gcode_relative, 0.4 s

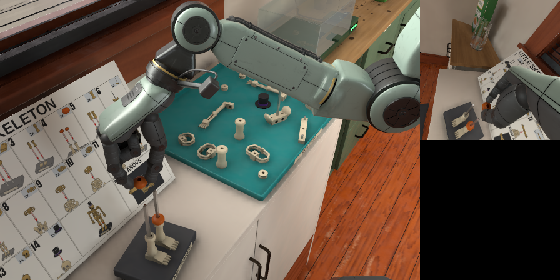R 523 331 202, -11 8 -99, 67 74 -2, 8, tips 19 36 149, 21 74 150, 8 54 76, -13 51 68. Camera 165 718 694, 38 -68 -63, -87 -49 0

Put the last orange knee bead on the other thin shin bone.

G91 G1 X-0.5 Y0.9 Z-3.4 A-0.1 B0.3 C0.4 S0.0
